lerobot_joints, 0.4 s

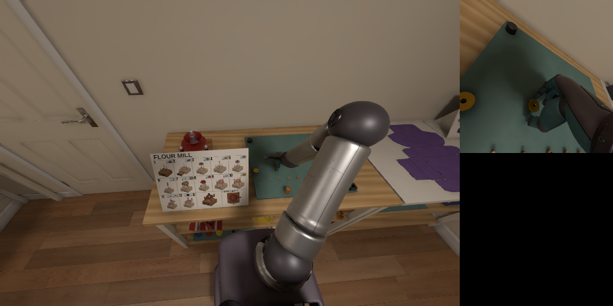R joints 36 42 15 114 8 -12 -23, 522 -163 30, 0 0 -100, 97 -24 0, 24, tips 15 20 124, 15 74 125, 7 44 74, -10 40 66, -22 39 59. Torso joints 727. Base. Camera 20 147 759, 65 -5 -76, -8 -100 0
{"j1.pos": 36.0, "j2.pos": 42.4, "j3.pos": 15.1, "j4.pos": 114.0, "j5.pos": 8.5, "j6.pos": -12.0, "j7.pos": -22.8, "grip.pos": 25, "thumb_x.pos": 14.7, "thumb_y.pos": 19.9, "thumb_z.pos": 124.2, "index_x.pos": 15.3, "index_y.pos": 73.6, "index_z.pos": 125.5, "middle_x.pos": 6.6, "middle_y.pos": 43.8, "middle_z.pos": 74.0, "ring_x.pos": -9.8, "ring_y.pos": 40.3, "ring_z.pos": 65.8, "little_x.pos": -21.7, "little_y.pos": 38.9, "little_z.pos": 59.1, "t1.pos": 726.6, "forward.pos": 0.0, "left.pos": 0.0, "turn_left.pos": 0.0}

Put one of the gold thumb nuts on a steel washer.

{"j1.pos": 36.0, "j2.pos": 42.4, "j3.pos": 15.1, "j4.pos": 114.0, "j5.pos": 8.5, "j6.pos": -12.1, "j7.pos": -22.8, "grip.pos": 13, "thumb_x.pos": 15.0, "thumb_y.pos": 26.3, "thumb_z.pos": 124.2, "index_x.pos": 15.4, "index_y.pos": 64.8, "index_z.pos": 125.5, "middle_x.pos": 6.5, "middle_y.pos": 43.7, "middle_z.pos": 74.0, "ring_x.pos": -9.8, "ring_y.pos": 40.3, "ring_z.pos": 65.4, "little_x.pos": -21.5, "little_y.pos": 38.9, "little_z.pos": 59.2, "t1.pos": 726.6, "forward.pos": 0.0, "left.pos": -0.1, "turn_left.pos": 0.0}
